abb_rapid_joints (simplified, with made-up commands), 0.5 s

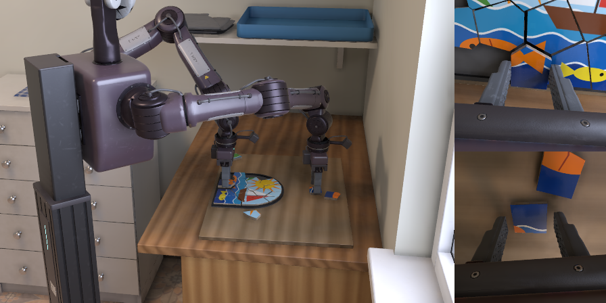R joints 98 27 -117 60 -72 17 -22, 612 -246 38, 0 0 -100, -54 -84 0, 51. L joints 119 -10 -126 99 -46 22 -20, 389 -75 46, 0 0 -100, -62 -79 0, 42. Torso joints 670. Base. Camera -543 -1526 883, 50 77 -39, 84 -54 0
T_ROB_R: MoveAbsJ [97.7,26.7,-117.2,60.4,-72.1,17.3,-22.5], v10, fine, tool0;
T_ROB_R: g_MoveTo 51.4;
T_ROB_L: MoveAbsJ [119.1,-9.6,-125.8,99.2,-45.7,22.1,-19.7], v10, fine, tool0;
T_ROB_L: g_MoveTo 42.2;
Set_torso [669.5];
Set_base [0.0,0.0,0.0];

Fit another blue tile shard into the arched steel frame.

T_ROB_R: MoveAbsJ [96.7,26.5,-117.4,59.8,-71.2,17.1,-22.5], v20, fine, tool0;
T_ROB_R: g_MoveTo 27.4;
T_ROB_L: MoveAbsJ [115.8,-8.6,-124.1,98.2,-49.2,20.0,-21.8], v30, fine, tool0;
T_ROB_L: g_MoveTo 57.2;
Set_base [0.0,0.1,0.0];
